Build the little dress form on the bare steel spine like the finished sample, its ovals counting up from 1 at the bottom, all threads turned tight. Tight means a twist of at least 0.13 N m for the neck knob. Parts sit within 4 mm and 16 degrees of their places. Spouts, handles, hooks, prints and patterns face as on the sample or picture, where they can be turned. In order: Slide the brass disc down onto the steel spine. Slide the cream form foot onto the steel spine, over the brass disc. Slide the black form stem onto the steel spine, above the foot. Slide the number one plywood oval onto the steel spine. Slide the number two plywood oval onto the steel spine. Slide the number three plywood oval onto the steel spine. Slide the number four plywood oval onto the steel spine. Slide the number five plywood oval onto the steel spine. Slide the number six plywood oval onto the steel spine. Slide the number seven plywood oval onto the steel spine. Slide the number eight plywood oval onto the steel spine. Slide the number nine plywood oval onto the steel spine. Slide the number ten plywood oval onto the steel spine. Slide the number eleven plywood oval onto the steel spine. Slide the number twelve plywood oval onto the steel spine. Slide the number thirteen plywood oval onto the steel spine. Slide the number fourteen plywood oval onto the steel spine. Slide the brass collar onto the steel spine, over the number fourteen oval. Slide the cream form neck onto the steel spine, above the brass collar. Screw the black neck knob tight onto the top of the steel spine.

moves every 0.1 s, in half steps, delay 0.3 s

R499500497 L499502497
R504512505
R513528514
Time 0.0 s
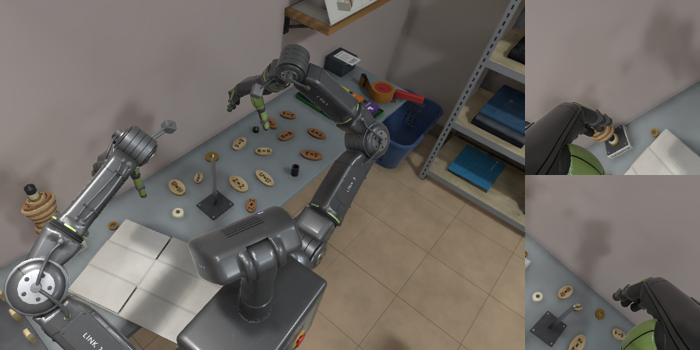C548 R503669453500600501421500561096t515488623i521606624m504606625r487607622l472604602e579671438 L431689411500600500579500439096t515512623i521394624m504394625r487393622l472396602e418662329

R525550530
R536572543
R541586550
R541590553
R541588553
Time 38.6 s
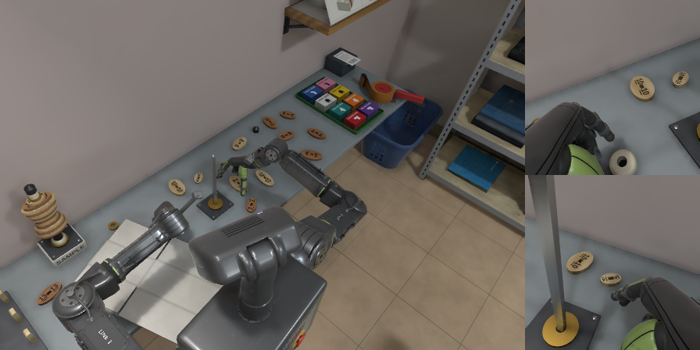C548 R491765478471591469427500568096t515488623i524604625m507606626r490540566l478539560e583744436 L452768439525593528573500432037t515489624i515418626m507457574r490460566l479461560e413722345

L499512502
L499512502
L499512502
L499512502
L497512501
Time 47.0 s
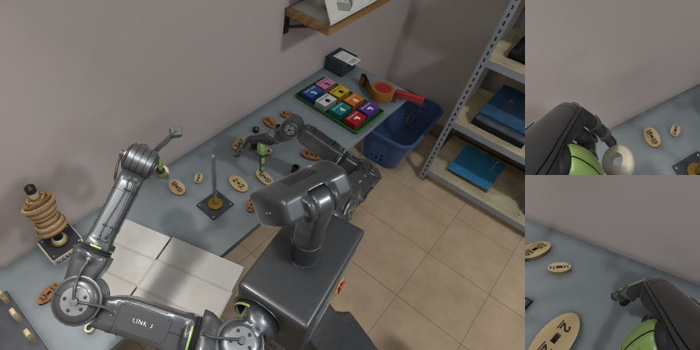C548 R508765511474591467421500561096t515488623i524604625m507606626r490540566l478539560e606744480 L449702437528593525568500426022t515478624i515428626m507455563r490457556l478458551e432691342

B496451513
B496457512
B496463510
B497471508
B498479506
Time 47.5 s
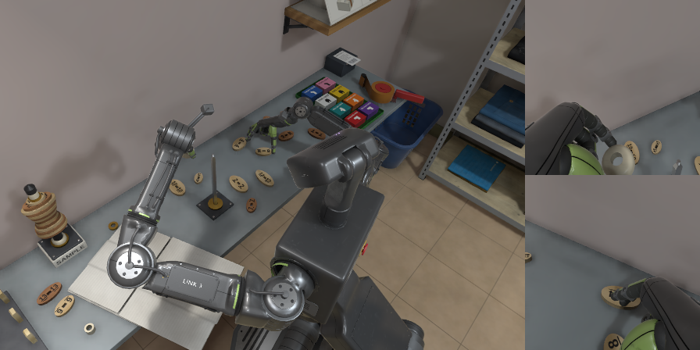C548 R517765531476591465418500557096t515488623i524604625m507606626r490540566l478539560e615744502 L462702454526593526571500430022t515478624i515428626m507455563r490457556l478458551e448691356

B499487504
hold
hold
hold
hold
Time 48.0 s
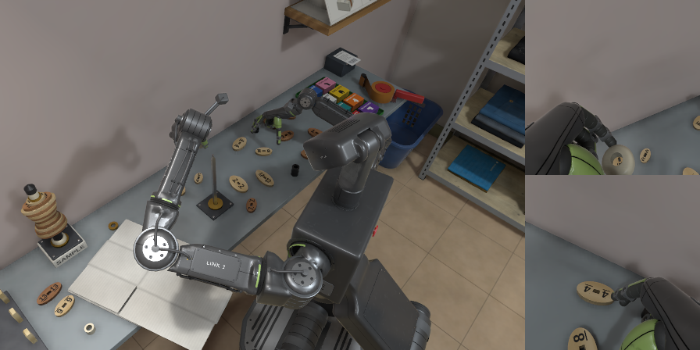C548 R522765542477591465416500555096t515488623i524604625m507606626r490540566l478539560e620744515 L469702463526593527573500432022t515478624i515428626m507455563r490457556l478458551e457691365

L512508502
L520518504
L532532505
L540542504
L534538502
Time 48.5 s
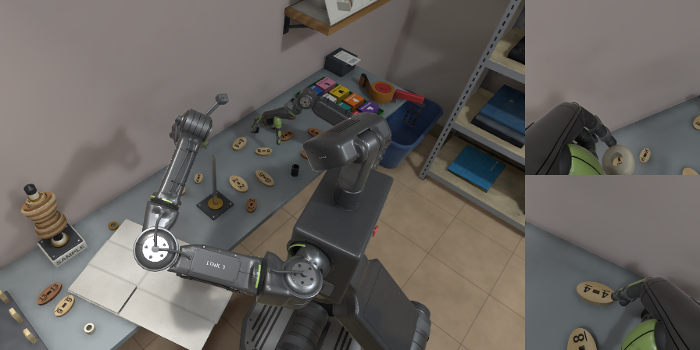C548 R521765541477591465416500555096t515488623i524604625m507606626r490540566l478539560e620744515 L469702463526593527573500432022t515478624i515428626m507455563r490457556l478458551e457691365

L522526502
L510514500
hold
hold
hold
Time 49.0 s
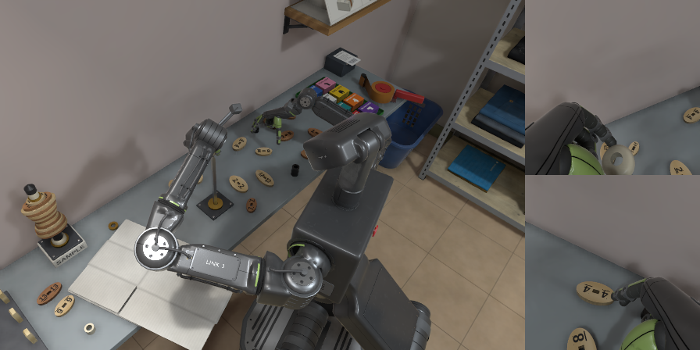C548 R521765541477591465416500555096t515488623i524604625m507606626r490540566l478539560e620744515 L478711464526593528573500432022t515478624i515428626m507455563r490457556l478458551e457695367

Lt503488498
L501506498500502500500
L503510500
L500512500
L500512500
L500512497
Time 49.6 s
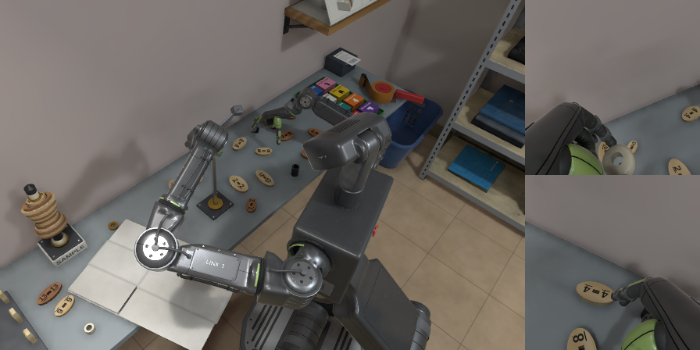C548 R521765541477591465416500555096t515488623i524604625m507606626r490540566l478539560e620744515 L478712465526593527573500431022t516478624i515428626m507455563r490457556l478458551e456695367

L500512497t500488498
L500512497
L501512498
L501512498
L500512497
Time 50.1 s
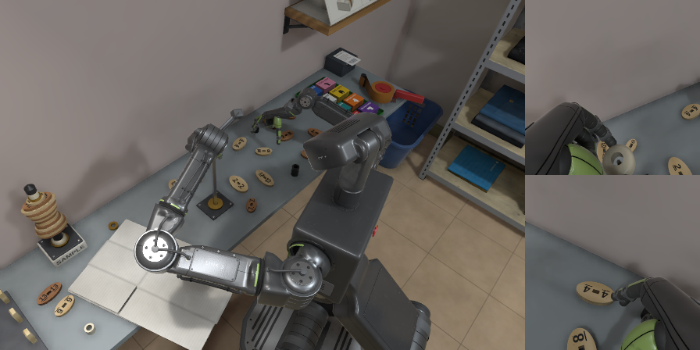C548 R521765541477591465416500555096t515488623i524604625m507606626r490540566l478539560e620744515 L478715465526593527573500431022t516478624i515428626m507455563r490457556l478458551e456697367

L500512497
L500512497
L498512499
L498512499
L500510497
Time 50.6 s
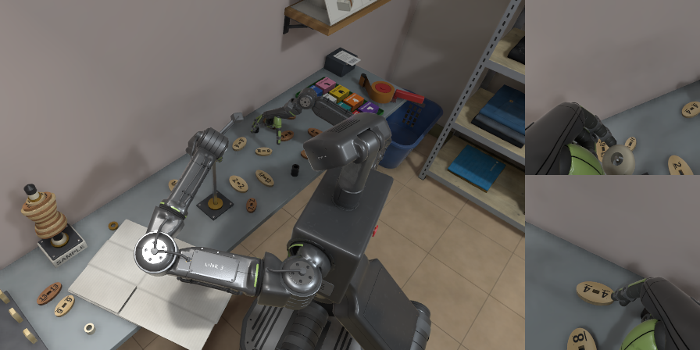C548 R521765541477591465416500555096t515488623i524604625m507606626r490540566l478539560e620744515 L478718465526593527573500431022t516478625i515428626m507455563r490457556l478458551e456699367

L501508498
hold
hold
hold
hold
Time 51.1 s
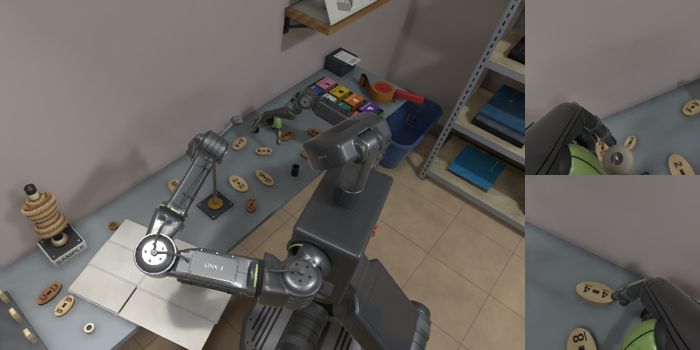C548 R521765541477591465416500555096t515488623i524604625m507606626r490540566l478539560e620744515 L478720465526593527573500431022t516478624i515427626m507455563r490457556l478458551e456700366

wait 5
L501526498
L501552498
L501578498e496538486
L500594497
L500600497
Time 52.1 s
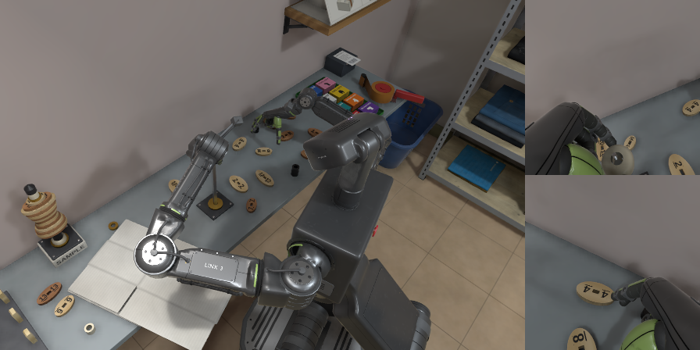C548 R521765541477591465416500555096t515488623i524604625m507606626r490540566l478539560e620744515 L478722465526593527573500431022t515478624i515427626m507455563r490457556l478458551e456701366

L501602498
L500602500
L498600499e506552489
L500600497e509548495
L500594497500500503500
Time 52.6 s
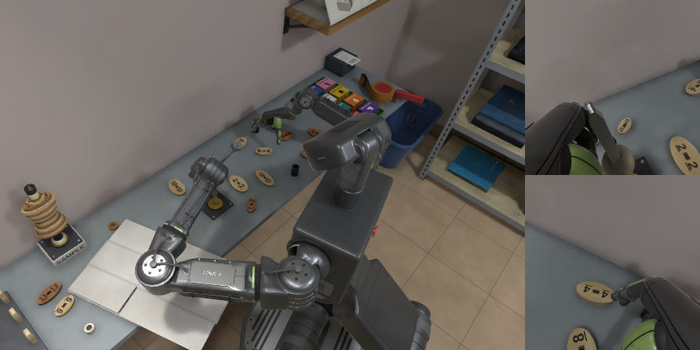C548 R521765541477591465416500555096t515488623i524604625m507606626r490540566l478539560e620744515 L478749465526593527573500431022t515478624i515427626m507455563r490457556l478458551e456719363

L500572497
L498546499
L498524499t500489497
hold
L501500498
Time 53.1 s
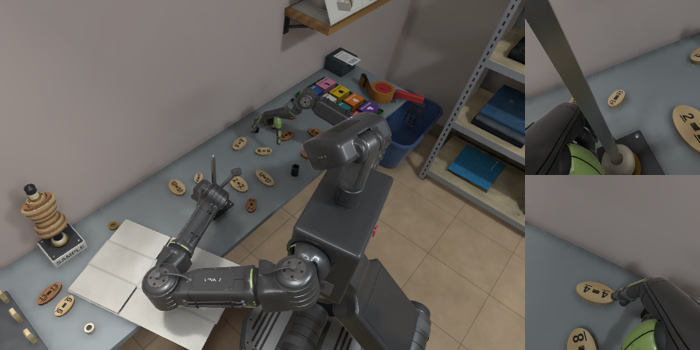C548 R521765541477591465416500555096t515488623i524604625m507606626r490540566l478539560e620744515 L478771465526593527572500431022t515478624i515427626m507455563r490457556l478458551e458729361

hold
hold
hold
hold
L498500499
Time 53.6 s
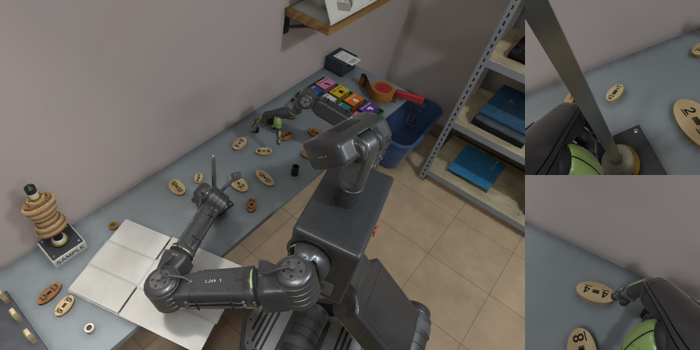C548 R521765541477591465416500555096t515488623i524604625m507606626r490540566l478539560e620744515 L478774465525593527572500431022t515478624i515427626m507455563r490457556l478458551e458731361

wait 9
R510500488500494500500t500511502i500493501m500493500 Lt501492499i501508498
R522498476500488500500t500516502i500488501m500488500 L498500496t500498500i500502500
R530498466503484500500t500515501 Lt500501500i500499500
R538498456503478500500t500510500m500489500 L497500495t500503500i500497500
R546496450501474498500t500508500i500494499m500488500 L487492484t500505500i500495500m500500501
R550496445501472498500t500512500i500491500m500488500 L472482467t500509500i500492500m500501505r500501502l500501501
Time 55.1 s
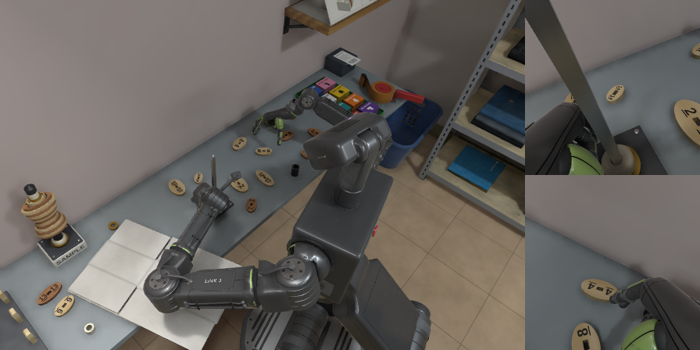C548 R524765539478591464414500551087t515497625i524597627m507600626r490540566l478539560e621745514 L478774465525593527572500431023t515478624i515427626m507455563r490457556l478458551e458730361

R551496443503470500500t500511500i500490500m500488500 L449482446500498500500t500507500i500494500m500500506r500502506l501502505e493472435
R552496442501468498500i500490500m500495500 L431486426500494500500t500503500i500498499m500500506r500502504l500502504
R551496441501470498500t500501499i500497499m500494499 L423492417501492498500m500500506r500502507l501502504
R549498442501470498500t500501500i500495500m500497500 L419500416501492498500i500501500m500501505l500501504
R547498448501472498500t500501499i500499499m500497499 L420502417500492500500r500501505l501500504
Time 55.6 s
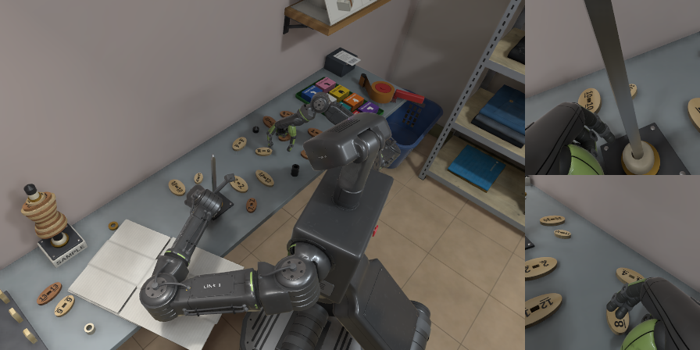C548 R537764526487592462404499529054t515514625i524584626m507582626r490540566l478539560e628749506 L472771458525593527573500432034t515487624i515419626m507456567r490458558l478459552e457727353

R542498454501476498500t500508499i500496500m500496499r500501498l501501498 L420502417500492500500r500500502e520476424
R533498462501480498500t500502500i500499500m500499500r500501500l501500500 L419502419500492500500r500500501e521474432
R523498472501486498500t500499500i500499500 L419502419500492500500m500500501l500500501
R511500486498492499500m500502501r500500501 L420502417500492500500
R504502495 L420500417500492500500
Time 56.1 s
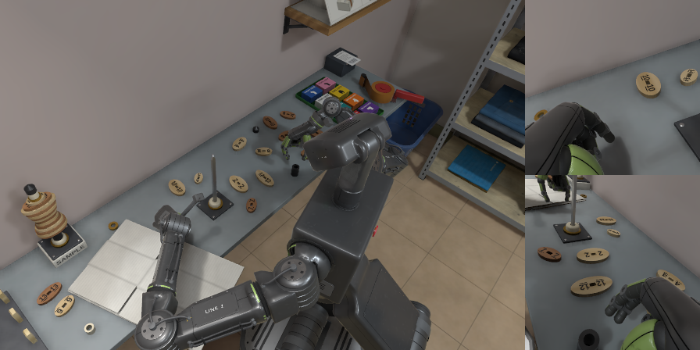C548 R550763511498593463400499503043t515519624i523577625m507576625r490540566l479539559e634753498 L450770436523593530578500437034t515487624i515420625m507457574r490460565l479461559e461722329

R500502500 L419500419499490502500
L419502419499490502500
L420502417500492500500
L420502417500492500500
L420502417500492500500e507492488
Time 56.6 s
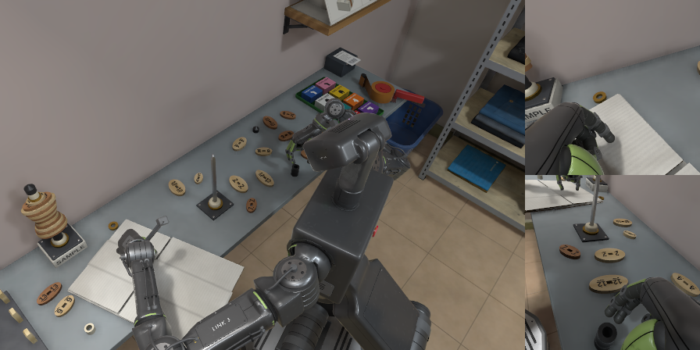C548 R554763507501593462400500496043t515518624i523576625m507576625r490541566l479539560e635753496 L427770413521593531583501444034t515487624i515420626m507457574r490460566l479461559e468718314

L420502417500492500500
L419502419499490502500
L420502420499490502500
L420502420500492500500
L425502421500492500500
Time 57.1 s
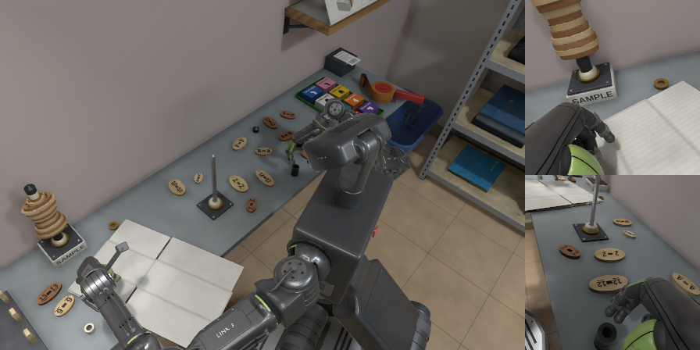C548 R554763507501593462400500496043t515518624i523576625m507576625r490541566l479539560e635753496 L405770391519593533587500451034t515487624i515420626m507457574r490460566l479461559e471717309

L439502438499494502500
L460502457499496502500
L481502479
L495502493
hold
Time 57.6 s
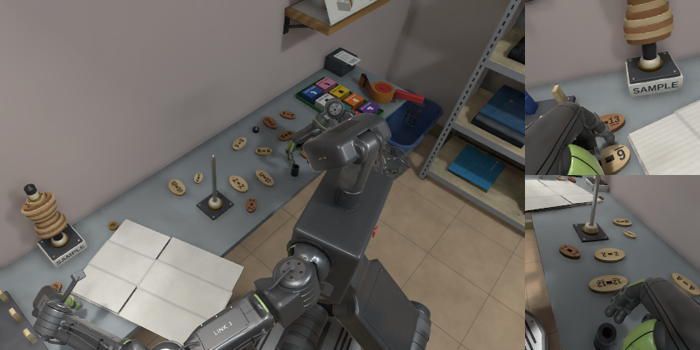C548 R553762507501593462400500496043t515518624i523576625m507576625r490541566l479539560e635753496 L385770370516592534590500457034t515487624i515420626m507457574r490460566l479461559e468719314

L500502500
hold
hold
R502502501
R500502503 L499502502
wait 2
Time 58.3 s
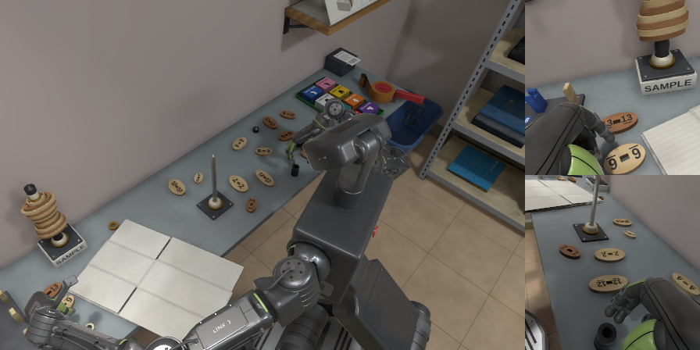C548 R553763507501593462400500496043t515518624i523576625m507576625r490541566l479539560e635753496 L382770367515593534591500458034t515487624i515420626m507457574r490460566l479461559e467720316

hold
R491512498
R484522497502500501500
R484528497
R488532498t500505500i500495500m500494500
R494530498t500512500i500489500m500488500
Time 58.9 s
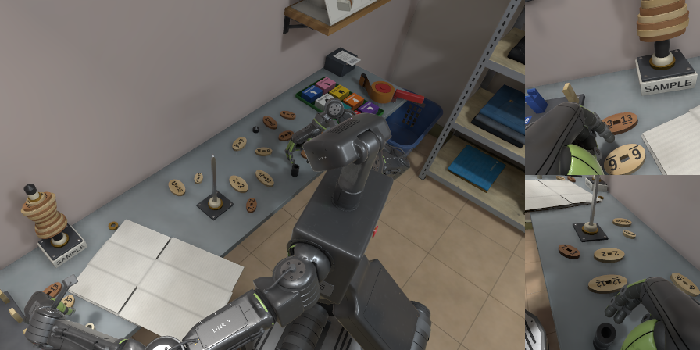C548 R553763508501593462400500497043t515518624i523576625m507576625r490541566l479539560e635753497 L382770368515593534591500458034t515487624i515420626m507457574r490460566l479461559e467720316

R498526499i500489500m500488500
R501516498t500501500i500499500m500499499
Rt500504499i500499500m500498499r500500498l500500499
Rt501509498i500498499m499496498r500500497l500500497
Rt501511498i499495499m499494499
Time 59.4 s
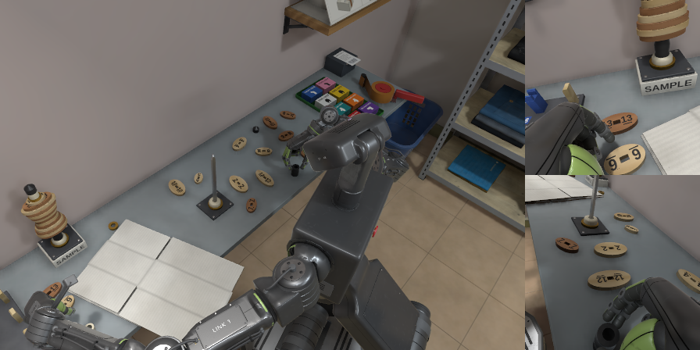C548 R550771507501593463400500496025t515527624i524567625m507567626r490541566l479539560e634755495 L382771368515593534591500458034t515487624i515420626m507457574r490460566l479461559e467720316

Ri499495499m500494498r500500497l501500497
Rt500509498m500493498r500500497l501501497
R500498500
R497478500t500506499i500498500m500495499r500500497l500500498
R488452496500502500500l500500498
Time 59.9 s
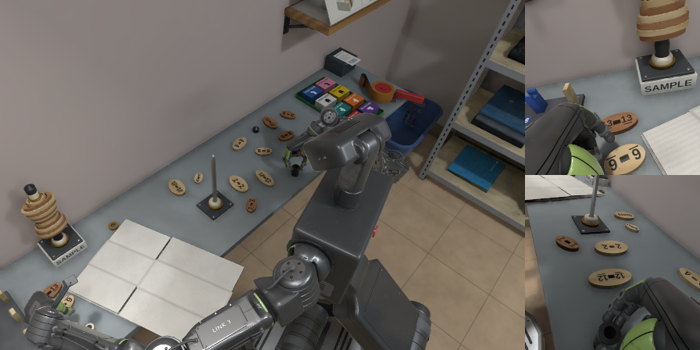C548 R550771507501593463400500496023t516529624i523566625m506567625r490540563l479539557e635755495 L382771368515593534591500458034t515487624i515420626m507457574r490460566l479461559e467720316

R463432483500512500500r500501497
R434422470500522500500l500501498
R419422463500526500500
R416426460500526500500t500507498i500497499r499501499l500501499
R416428460500526500500t500509498r499501499l500501499e461382587
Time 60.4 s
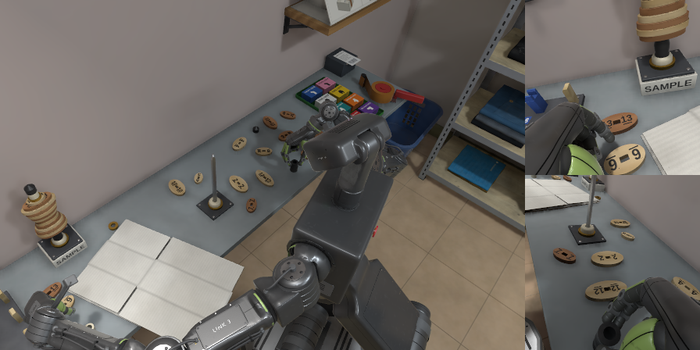C548 R546762505499593463400500500023t515528624i523566625m507566625r491541559l479540553e632752500 L382770368515593534591500458034t515487624i515420626m507457574r490460566l479461559e467720316

R419432460499526502500t500510497i500496499m500494498e460342578
R430440466499524502500r500501499l500501499
R442450473499522502500t500511497i499495499m499493497
R448454476499520502500r500501499e459336506
R440448472499520502500e438362497
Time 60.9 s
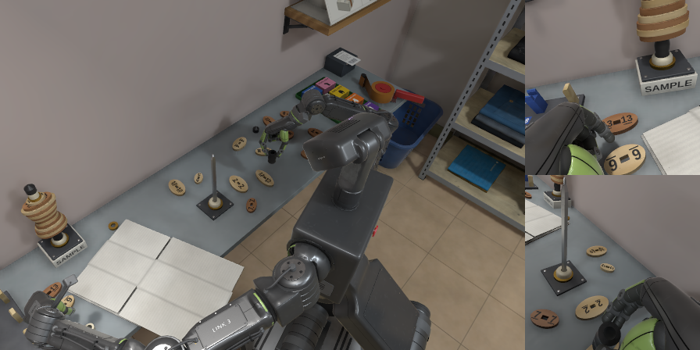C548 R522740494491593465404500526023t515528624i524566625m507566625r490542557l478541551e620713525 L382771368515593534591500458034t515487624i515420626m507457574r490460566l479461559e467720316

R425438465499522502500t500509498i500497499m500494498e414358482 L502502501
R415430459499526502500t500508498e404356463
R412426457499528502500t500507499m500495499e403372448
R414426456499528502500t500508498e405394439
R416426458500528500500m500494498e406426447
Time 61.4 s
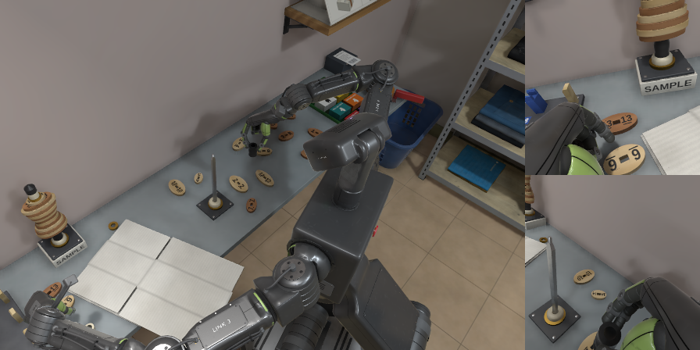C548 R506726487485593467410500543022t515528624i523565625m506566625r490543556l478542551e606678524 L382771368515593534591500458034t515487624i515420626m507457574r490460566l479461559e467720316

R426434464500524500500e413464468
R445452473499518502500t500510498e430492485
R467470486500512503500t501511497e457500493
R488488496t501512497i499496499m500493497e481502498
hold
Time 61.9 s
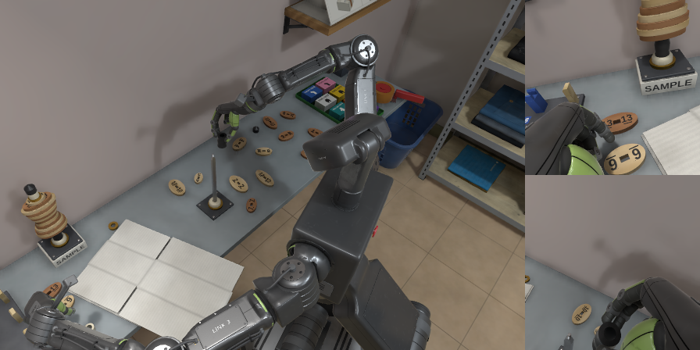C548 R483706475477593472423501564023t515528624i524565625m506566625r490543556l478542551e580653511 L382771368515593534591500458034t515487624i515420626m507457574r490460566l479461559e467719316

hold
hold
hold
R504502501
hold
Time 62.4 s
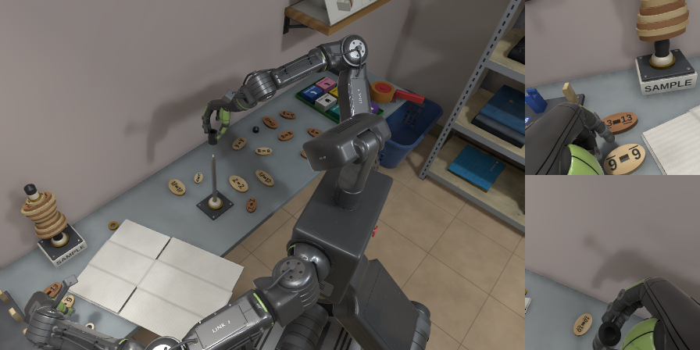C548 R478702473475593473427500568022t515528624i524565625m507566625r490543556l478542551e574653510 L382771368515593534591500458034t515487624i515420626m507457574r490460566l479461559e467720316

hold
hold
R504502485e490504502
R505504471e480506502
R505510465e478502498
R502514468498502499500e480502496
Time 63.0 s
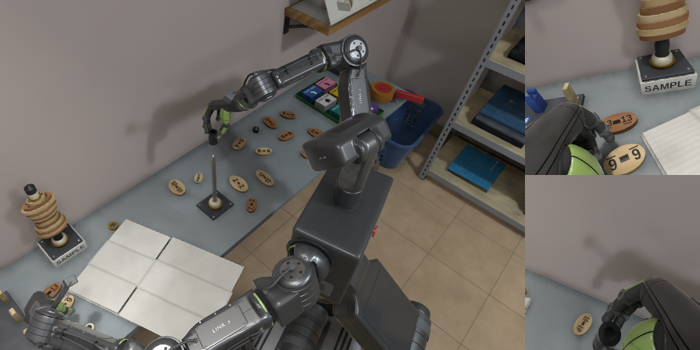C548 R478702473474593473427500568022t515528624i524565625m507566625r490543556l478542551e575653510 L382771368515593534591500458034t515487624i515420626m507457574r490460566l479461559e467720316

R502510481e486504499
R502504494
hold
hold
R502514501499498502500
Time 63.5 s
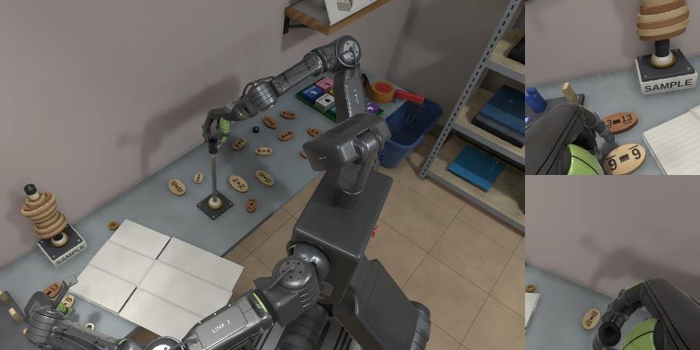C548 R479704465475593473427500569022t515528624i524565625m507566625r490543556l478542551e570655510 L382771368515593534591500458034t515487624i515420626m507457574r490460566l479461559e467720316

R503526500
R503534500
R502540501e486520514
R502558501e476536524
R502578501e471536520
R502588501e470530512
